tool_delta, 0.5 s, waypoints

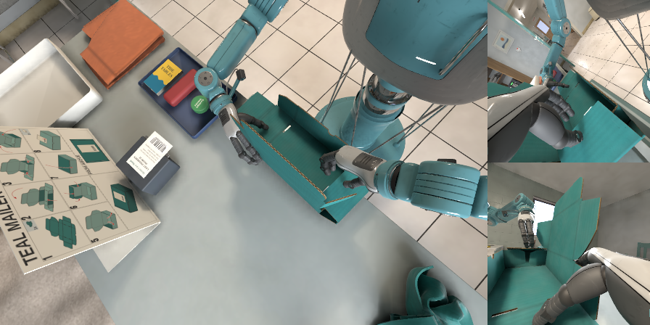R -54 632 251, 68 63 -39, -9 -45 -89, 96, tips 31 -14 121, 21 107 124, 4 106 125. L 131 566 137, -17 98 -9, 67 5 -74, 31, tips 15 -24 125, 21 -69 125, 4 -69 125. Base. Camera 1463, -15 94 30, 99 15 0

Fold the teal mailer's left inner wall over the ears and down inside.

R496494507498498496499t481496499i502497501m500500500 L501530492522496501514t500507500i500492500m500493500 B500500500
